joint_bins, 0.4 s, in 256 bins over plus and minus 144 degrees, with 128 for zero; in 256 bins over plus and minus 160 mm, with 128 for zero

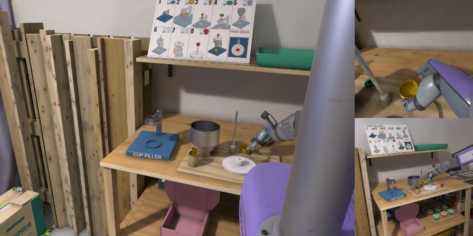R joints -2 66 67 50 -24 -7, 694 128 845, 17 62 -76, 96 -26 0, 39, tips 15 8 122, 16 87 122, 6 36 87, -8 31 79, -18 32 71. Torso joints 711. Camera -269 268 1300, 92 15 -36, 17 -99 3

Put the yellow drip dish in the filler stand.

127 127 134 129 129 128 84 128 130 128 128 125 128 128 128 128 128 128 128 128 128 128 128
